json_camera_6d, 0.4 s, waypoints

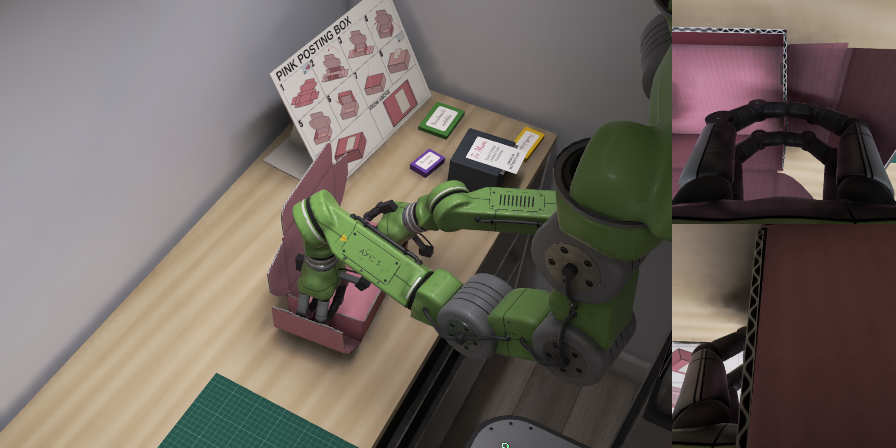R 52 25 1682, -63 23 74, -45 67 -59, 6, tips 18 -12 127, 18 10 126, -18 11 127, -18 -11 127. L -23 161 1514, 1 67 74, -42 67 -61, 0, tips 18 7 129, 18 -3 128, -18 -5 129, -18 5 128. Base. Camera 1287, 0 -67 -74
{"right": {"position": [0.052, 0.025, 1.682], "rotation": [0.631, 0.705, 0.323, -0.450, 0.672, -0.588], "gripper": 0.006, "thumb": [0.018, -0.012, 0.127], "index": [0.018, 0.010, 0.126], "middle": [-0.018, 0.011, 0.127], "ring": [-0.018, -0.011, 0.127]}, "left": {"position": [-0.023, 0.161, 1.514], "rotation": [0.907, 0.305, -0.291, -0.421, 0.674, -0.607], "gripper": 0.000, "thumb": [0.018, 0.007, 0.129], "index": [0.018, -0.003, 0.128], "middle": [-0.018, -0.005, 0.129], "ring": [-0.018, 0.005, 0.128]}, "base": [0.000, 0.000, 0.000]}

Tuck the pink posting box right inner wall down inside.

{"right": {"position": [0.060, 0.034, 1.701], "rotation": [0.599, 0.711, 0.368, -0.444, 0.677, -0.587], "gripper": 0.000, "thumb": [0.018, -0.006, 0.125], "index": [0.018, 0.002, 0.123], "middle": [-0.018, 0.001, 0.123], "ring": [-0.018, 0.000, 0.123]}, "left": {"position": [-0.021, 0.165, 1.520], "rotation": [0.906, 0.301, -0.296, -0.422, 0.672, -0.609], "gripper": 0.000, "thumb": [0.018, -0.009, 0.117], "index": [0.018, 0.021, 0.110], "middle": [-0.018, 0.019, 0.110], "ring": [-0.018, -0.018, 0.111]}, "base": [0.000, 0.000, 0.000]}
